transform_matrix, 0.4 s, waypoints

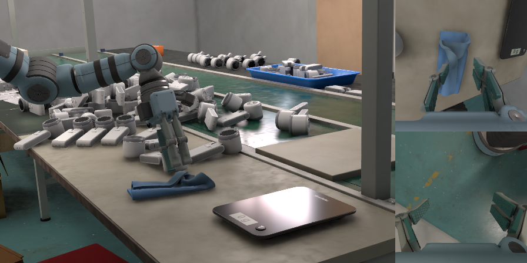R 429 -354 809, 0 0 -100, 0 100 0, 120. L 484 407 816, 31 -27 -91, 63 -66 41, 53. Camera 908 -738 1163, -30 93 -23, 95 29 -6
right matrix: -1.000 0.000 0.002 0.429 0.000 1.000 0.000 -0.354 -0.002 0.000 -1.000 0.809; gripper: 0.120
left matrix: 0.709 0.633 0.311 0.484 0.705 -0.655 -0.272 0.407 0.032 0.412 -0.911 0.816; gripper: 0.053

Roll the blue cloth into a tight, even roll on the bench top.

right matrix: -1.000 0.000 0.002 0.429 0.000 1.000 0.001 -0.355 -0.002 0.001 -1.000 0.808
left matrix: 0.708 0.701 0.082 0.486 0.706 -0.704 -0.078 0.382 0.003 0.114 -0.994 0.821; gripper: 0.060
